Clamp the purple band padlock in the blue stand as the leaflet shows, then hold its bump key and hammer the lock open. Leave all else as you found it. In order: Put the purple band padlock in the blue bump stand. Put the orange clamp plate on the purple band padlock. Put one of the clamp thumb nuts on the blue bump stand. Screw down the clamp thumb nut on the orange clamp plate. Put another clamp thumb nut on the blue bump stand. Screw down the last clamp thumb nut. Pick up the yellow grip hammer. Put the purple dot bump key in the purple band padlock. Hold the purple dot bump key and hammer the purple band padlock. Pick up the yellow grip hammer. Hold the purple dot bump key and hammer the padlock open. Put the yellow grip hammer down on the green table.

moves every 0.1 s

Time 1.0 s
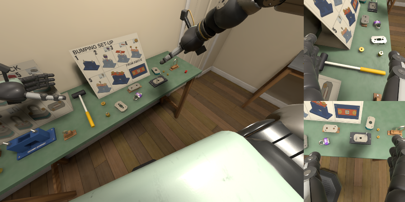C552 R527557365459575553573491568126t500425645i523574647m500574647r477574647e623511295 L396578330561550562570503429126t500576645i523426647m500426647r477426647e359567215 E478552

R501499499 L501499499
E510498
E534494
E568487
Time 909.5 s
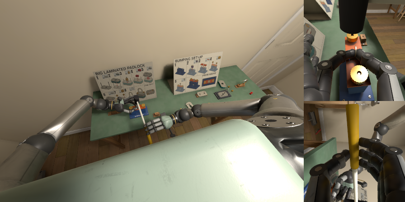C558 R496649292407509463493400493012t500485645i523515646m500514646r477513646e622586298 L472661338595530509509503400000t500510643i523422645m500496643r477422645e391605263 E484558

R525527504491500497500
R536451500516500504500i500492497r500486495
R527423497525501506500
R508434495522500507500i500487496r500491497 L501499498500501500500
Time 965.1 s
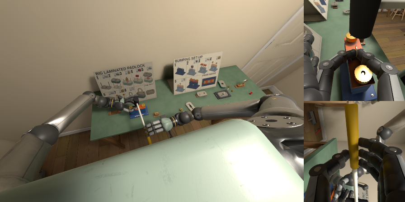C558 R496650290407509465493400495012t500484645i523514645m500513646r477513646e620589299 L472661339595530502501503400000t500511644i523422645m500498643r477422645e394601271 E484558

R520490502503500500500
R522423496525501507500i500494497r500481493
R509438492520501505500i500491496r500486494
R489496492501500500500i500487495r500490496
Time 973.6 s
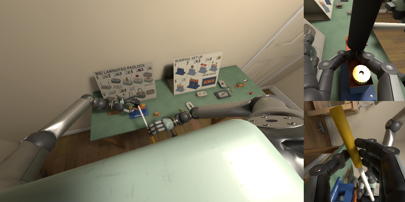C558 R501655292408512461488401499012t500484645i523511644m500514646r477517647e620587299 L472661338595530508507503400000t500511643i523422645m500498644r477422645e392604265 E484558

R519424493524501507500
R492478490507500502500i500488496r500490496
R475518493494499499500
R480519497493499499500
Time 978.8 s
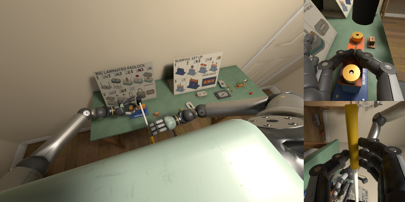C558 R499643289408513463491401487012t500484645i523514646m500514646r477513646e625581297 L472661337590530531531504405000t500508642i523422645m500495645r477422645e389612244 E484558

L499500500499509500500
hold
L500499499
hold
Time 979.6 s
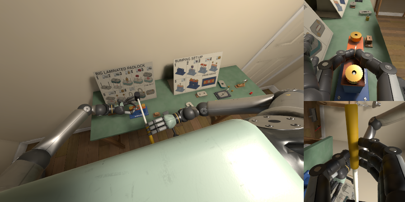C558 R497633290407513465496403476012t500484645i523514646m500514646r477513646e626578298 L472661337592530526526503404000t500509642i523422645m500495645r477422645e389610250 E484558

R492461500514499505500
R495475500509500504500 Lm500529479
hold
R500499499
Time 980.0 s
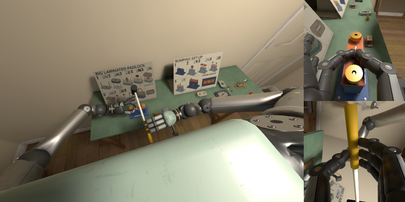C558 R496625290407512466500406466012t500484645i523514646m500514646r477513646e628574297 L472661338592530526526503404000t500509642i523422645m500496644r477422645e389610250 E484558

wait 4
R500499498
hold
hold
hold
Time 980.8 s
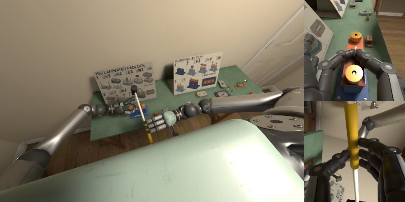C558 R496625290407512466500406467012t500484645i523514646m500514646r477513646e628574297 L472661338592530526526503404000t500509642i523422645m500496644r477422645e389610250 E484558

R517511501500502500500
R533524503500505500500
R541529504501506500500
R537525503501505500500
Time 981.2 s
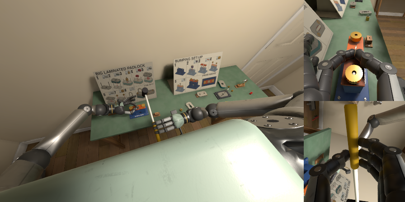C558 R509635292405513472497406467012t500484645i523514646m500514646r477513646e632570292 L472661338592531526526503404000t500509642i523422645m500496644r477422645e389610250 E484558

R523516502
hold
Lt500486494m500530479
hold
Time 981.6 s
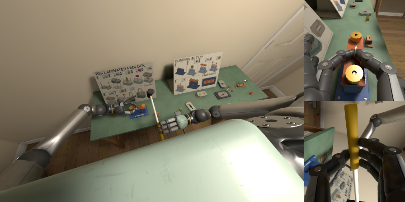C558 R513638292404513473497406467012t500484645i523514646m500514646r477513646e633569290 L472661338592530526526503404000t500509643i523422645m500496644r477422645e389610250 E484558

R500499498
hold
hold
hold
hold
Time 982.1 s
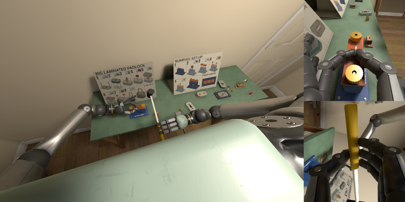C558 R513638292405513473497406467012t500484645i523514646m500514646r477513646e633569290 L472661338592530526526503404000t500509643i523422645m500496644r477422645e389610250 E484558

R501496501505503501500
R502494502509506502500
R503494502511506502500
R502494503510505502500
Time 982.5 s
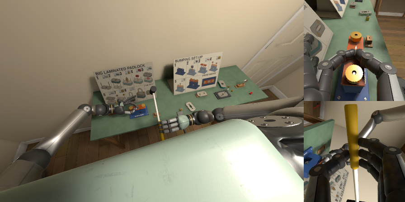C558 R514635294403513482496410456012t500484645i523514646m500514646r477513646e635566288 L472661338592530526526503404000t500509643i523422645m500496644r477422645e389610250 E484558

R501496502507503501500
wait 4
R499499499
Lt500486493m500530478
R499499499
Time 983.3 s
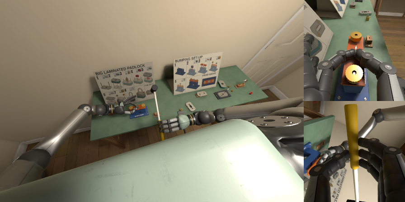C558 R514635295402513484496412453012t500484645i523514646m500514646r477513646e635565288 L472661338592530526526503404000t500509643i523422645m500496644r477422645e389610250 E484558

hold
hold
R495499498498499500500
R491499497495497499500
R488500496492495498500
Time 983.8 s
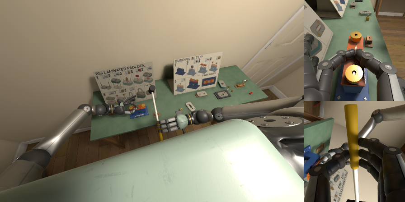C558 R511635294403513480496409458012t500484645i523514646m500514646r477513646e634567289 L472661338592530526526503404000t500509643i523422645m500496644r477422645e389610250 E484558

R485500495491494498500
R482500495490493497500
R482500495489493497500
R482503495489494497500
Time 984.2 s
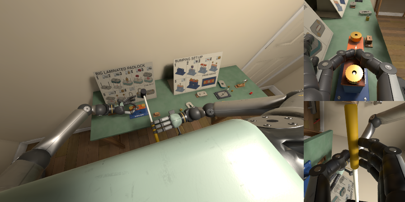C558 R504636292406512468496404473012t500484645i523514646m500514646r477513646e630573294 L472661338592530526526503404000t500509643i523422645m500496644r477422645e389610250 E484558

R483506495491495497500
R484511495493497498500
R486514496494499498500
R489513497495500498500e488513509
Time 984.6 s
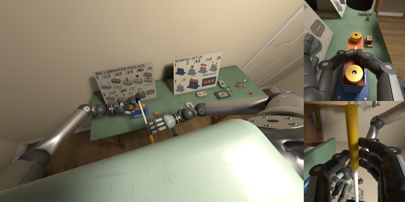C558 R498641290408512463494401485012t500484645i523514646m500514646r477513646e625581298 L472661338592530526526503404000t500509643i523422645m500496644r477422645e389610250 E484558

R491510498497500499500i500488494
R495506498
hold
hold
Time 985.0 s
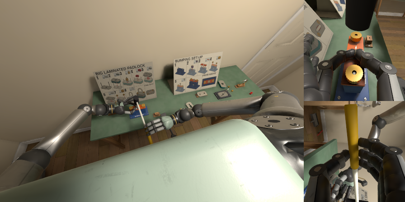C558 R496643290408511463493401487012t500484645i523514645m500514646r477513646e622584300 L472661337592530526526503404000t500509643i523422645m500496644r477422645e389610250 E484558

hold
R500499499
Lt500487494m500530477
L500498498
L500497498
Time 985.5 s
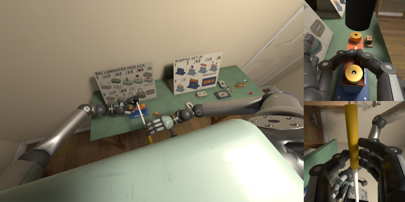C558 R496643290408512463493401487012t500484645i523514645m500514646r477513646e622584300 L472661337592531526526503404000t500509643i523422645m500496644r477422645e389610249 E484558

hold
L500497498
hold
hold
L500496498
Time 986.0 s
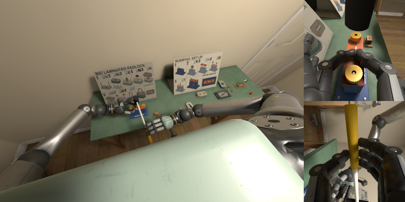C558 R496643290408512463493401487012t500484645i523514645m500514646r477513646e622584299 L472661337592531526526503404000t500509643i523422645m500496644r477422645e389610249 E484558

L500494498
hold
Ri500488496
hold
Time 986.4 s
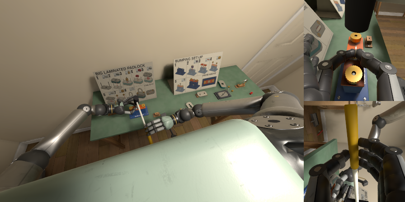C558 R496643290408512463493401487012t500484645i523514645m500514646r477513646e622584299 L472661337592531526526503404000t500509643i523422645m500496644r477422645e389610249 E484558

hold
hold
L500496498
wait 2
L500495499
hold
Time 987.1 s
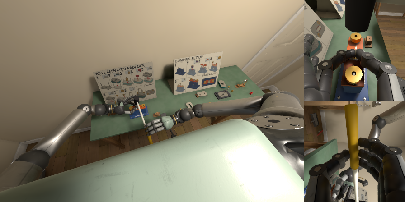C558 R496643290408512463493401487012t500484645i523514645m500514646r477513646e622584299 L472660337592531526526503404000t500510643i523422645m500496644r477422645e389610249 E484558

L500495499501500500500
hold
hold
hold
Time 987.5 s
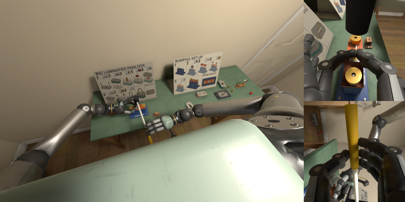C558 R496643290408512463493401487012t500484645i523514645m500514646r477513646e622584300 L472659337592531526526504404000t500510643i523422645m500496644r477422645e388610249 E484558

hold
hold
hold
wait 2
L500500500
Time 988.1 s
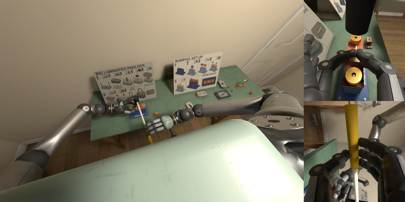C558 R496643290408512463493401487012t500484645i523514645m500514646r477513646e622584300 L472659338592531526526504404000t500510643i523422645m500496644r477422645e388610249 E484558

hold
hold
Lt500489495m500524484
Lt500496499m500509496
Lt500501500m500499500
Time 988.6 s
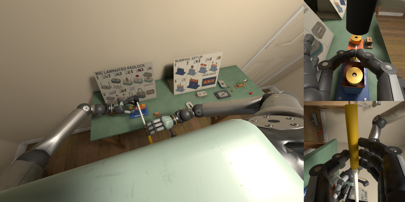C558 R496643290408512463493401487012t500484645i523514645m500514646r477513646e622584300 L472659338592531526526504404000t500511644i523422645m500496644r477422645e388610249 E484558

hold
Lm500500499
Lt500501499m500500499
Lt500502500m500499500
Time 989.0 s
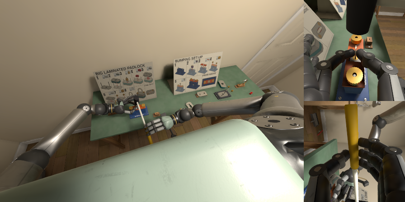C558 R496643290408512463493401487012t500484645i523514645m500514646r477513646e622584300 L472660338592531526526504404001t500512643i523422645m500494644r477422645e388610249 E484558

Lt500502500m500499500
Lm500499500
Li500498499m500499500r500498499
Lt500501501i500487493m500495501r500488494
Lt500501501i500486492m500494502r500483491
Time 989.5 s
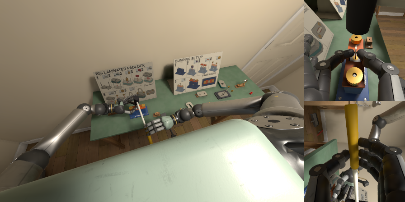C558 R496643290408512463493401487012t500484645i523514645m500514646r477513646e622584300 L472660338592531526526504404004t500514644i523419644m500492645r477419643e388610249 E484558

Lt500502501i500486492r500484490
Li500487491m500497501r500489492
Li500490492m500498501r500493494
Li500493494r500492493
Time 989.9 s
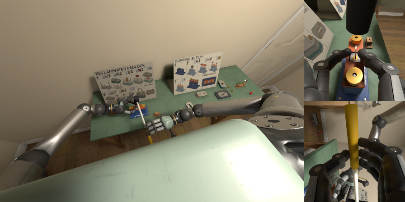C558 R496643290408512463493401487012t500484645i523514645m500514646r477513646e622584300 L472660338592531526526504404010t500515645i523402633m500487646r477404635e388610249 E484558

hold
L500500498r500496496
L501503497500496500500r500496496
L501506496500493500500
